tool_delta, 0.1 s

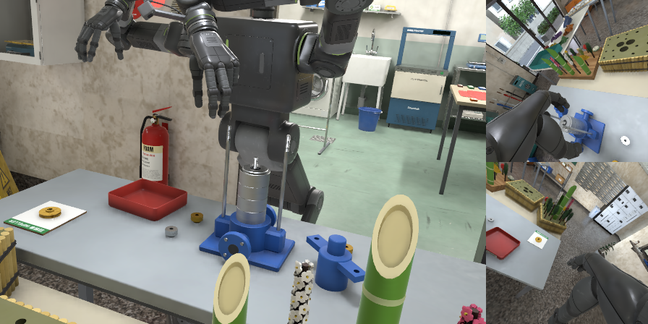R -377 133 1250, 0 100 0, -50 0 -86, 96, tips 15 -12 123, 21 106 124, 4 106 125, -13 107 122, -28 104 102. L -56 165 827, 4 100 2, -47 0 88, 70, tips 15 -4 124, 24 -90 125, 6 -89 125, -10 -40 66, -22 -39 59. Base. Camera 455, 2 31 95, 100 -7 0

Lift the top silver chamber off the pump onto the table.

R500500500 L458464495499503491501t500500500i500500499m500500500r500500499l500500499 B500500500
